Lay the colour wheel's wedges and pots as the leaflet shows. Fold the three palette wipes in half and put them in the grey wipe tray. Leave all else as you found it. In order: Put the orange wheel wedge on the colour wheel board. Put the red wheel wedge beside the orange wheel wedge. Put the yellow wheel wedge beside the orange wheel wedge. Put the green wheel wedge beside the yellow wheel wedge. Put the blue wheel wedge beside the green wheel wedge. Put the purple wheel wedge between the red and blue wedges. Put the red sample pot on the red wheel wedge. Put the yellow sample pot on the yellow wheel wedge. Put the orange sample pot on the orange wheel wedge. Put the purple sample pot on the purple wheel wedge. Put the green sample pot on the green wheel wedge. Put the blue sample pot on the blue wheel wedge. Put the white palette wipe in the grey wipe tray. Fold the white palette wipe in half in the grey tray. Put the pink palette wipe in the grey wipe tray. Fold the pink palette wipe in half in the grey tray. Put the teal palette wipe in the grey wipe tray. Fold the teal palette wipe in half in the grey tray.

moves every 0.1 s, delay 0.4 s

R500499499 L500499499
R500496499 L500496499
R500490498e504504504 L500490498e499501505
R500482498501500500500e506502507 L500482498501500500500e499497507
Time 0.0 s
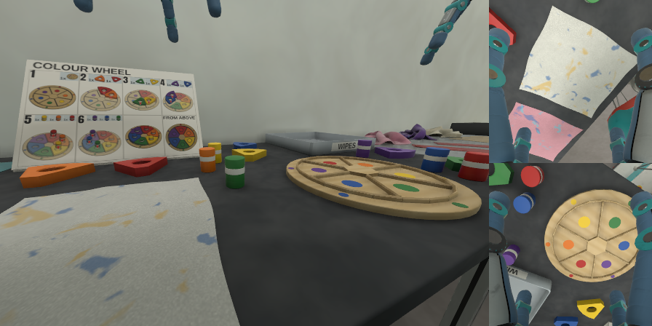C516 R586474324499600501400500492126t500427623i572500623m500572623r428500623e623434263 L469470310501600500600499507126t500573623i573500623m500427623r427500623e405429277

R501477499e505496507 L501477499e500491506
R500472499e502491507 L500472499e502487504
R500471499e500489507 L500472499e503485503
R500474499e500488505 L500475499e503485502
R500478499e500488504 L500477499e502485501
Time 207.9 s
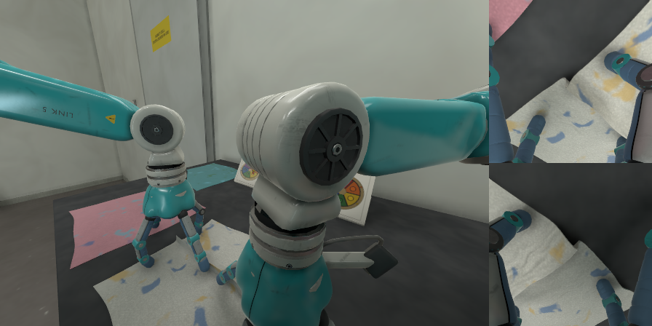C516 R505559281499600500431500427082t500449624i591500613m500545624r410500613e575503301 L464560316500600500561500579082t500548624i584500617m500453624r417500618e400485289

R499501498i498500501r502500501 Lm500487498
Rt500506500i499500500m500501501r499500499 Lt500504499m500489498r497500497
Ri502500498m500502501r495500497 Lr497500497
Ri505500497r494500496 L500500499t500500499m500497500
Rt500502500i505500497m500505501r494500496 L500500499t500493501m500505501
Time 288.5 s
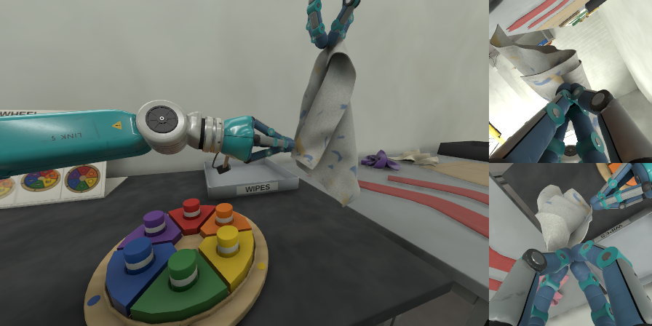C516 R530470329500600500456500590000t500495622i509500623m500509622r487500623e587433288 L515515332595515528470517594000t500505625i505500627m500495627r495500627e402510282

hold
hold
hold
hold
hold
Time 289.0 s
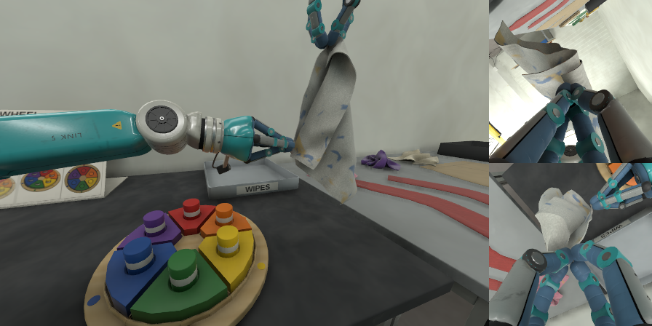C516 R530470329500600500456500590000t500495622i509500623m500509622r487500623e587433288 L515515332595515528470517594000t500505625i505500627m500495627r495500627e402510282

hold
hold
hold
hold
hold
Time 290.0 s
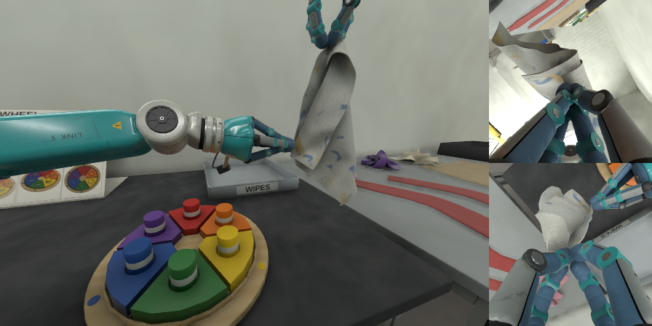C516 R530470329500600500456500590000t500495622i509500623m500509622r487500623e587433288 L515515332595515528470517594000t500505625i505500627m500495627r495500627e402510282

hold
hold
hold
hold
hold
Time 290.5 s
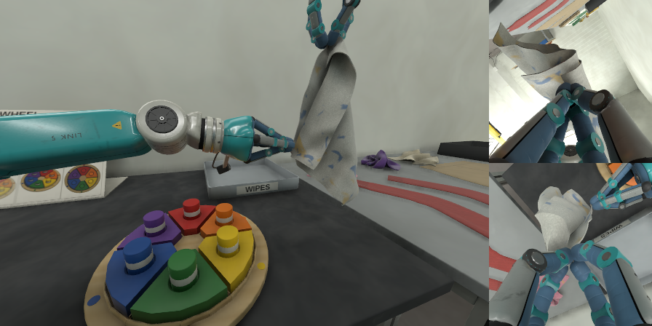C516 R530470329500600500456500590000t500495622i509500623m500509622r487500623e587433288 L515515332595515528470517594000t500505625i505500627m500495627r495500627e402510282

hold
hold
hold
hold
hold
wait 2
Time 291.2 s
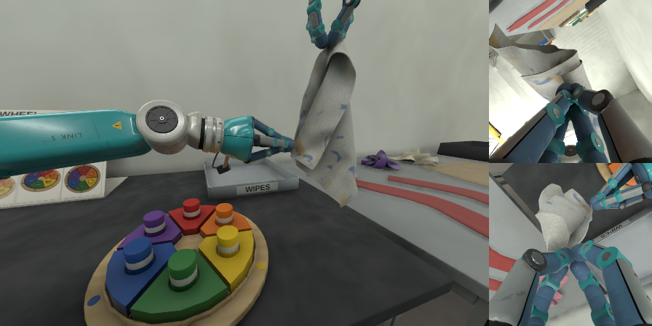C516 R530470329500600500456500590000t500495622i509500623m500509622r487500623e587433288 L515515332595515528470517594000t500505625i505500627m500495627r495500627e402510282

hold
hold
hold
hold
hold
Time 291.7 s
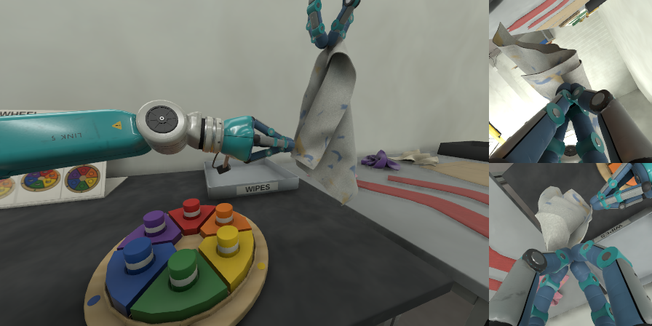C516 R530470329500600500456500590000t500495622i509500623m500509622r487500623e587433288 L515515332595515528470517594000t500505625i505500627m500495627r495500627e402510282

hold
hold
hold
hold
hold
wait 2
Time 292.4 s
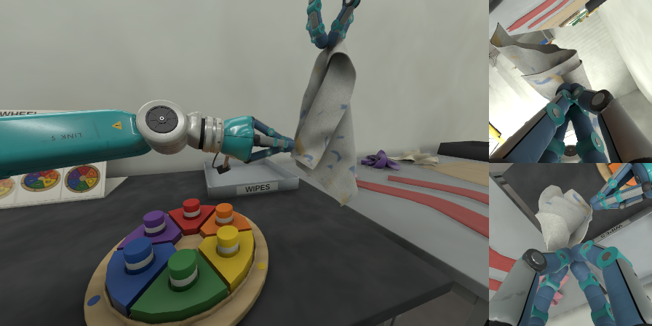C516 R530470329500600500456500590000t500495622i509500623m500509622r487500623e587433288 L515515332595515528470517594000t500505625i505500627m500495627r495500627e402510282

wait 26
L499499499m500535477r534500478
L497499498t500488491i476500486m500525485r524500486
L494498498t500506497i499500495m500502495r502500495
L492498497t500518499i521500497m500480497r480500497
L491499497t500520499i523500497m500477497r477500497
L491499496t500517500i525500499m500479498r475500499
L492498496i513500498m500488498r486500498
L492499496
L495500496499498499500
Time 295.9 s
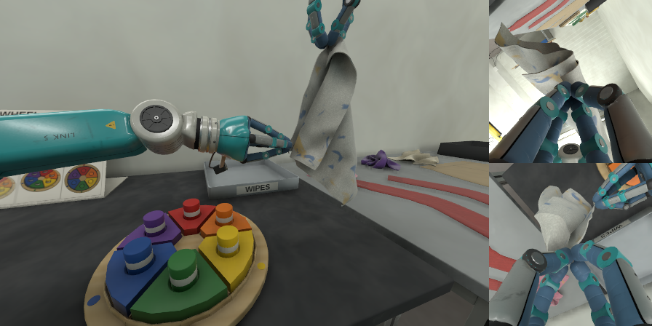C516 R530470329500600500456500590000t500495622i509500623m500509622r487500623e587433288 L513515331595515528470517594006t500511623i507500626m500491626r493500626e400511281

L498499496498495497500t500501500i501500500e495501497
L499499496498494497500e498510494
L500499496497494496500e501518491
L501499497497494496500
L501499497498494496500
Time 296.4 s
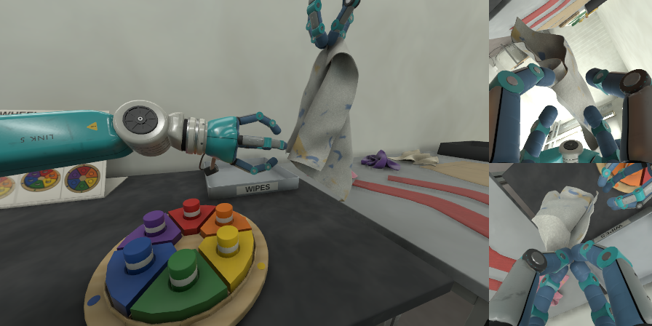C516 R530470329500600500456500590000t500495622i509500623m500509622r487500623e587433288 L509516330595515529469518593042t500528623i528500623m500472623r472500623e396510279

L500499497498494496500
L500498498497493496500
L501499498497493497500
L501499497497493497500
L501499497497494496500
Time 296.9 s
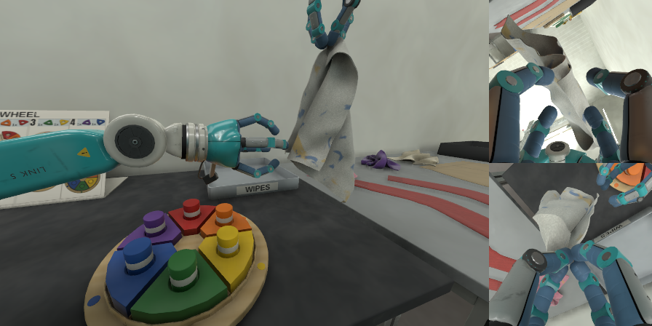C516 R530470329500600500456500590000t500495622i509500623m500509622r487500623e587433288 L509516329592510539460525588043t500529623i529500623m500472623r471500623e397521274

L501498497498494496500
L501498498498493496500
L501499498497493496500
L501499497497494497500
L500499497498494497500
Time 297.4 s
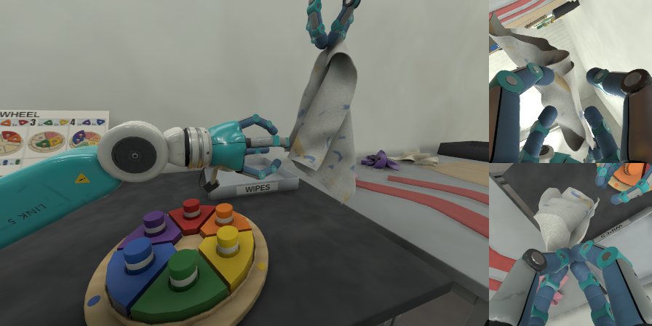C516 R530470329500600500456500590000t500495622i509500623m500509622r487500623e587433288 L509516328587506549452533581043t500529623i529500623m500472623r471500623e405536265

L500499498498495497500
L500498498499497498500
hold
L504501496499500499500
L501498499500500500500
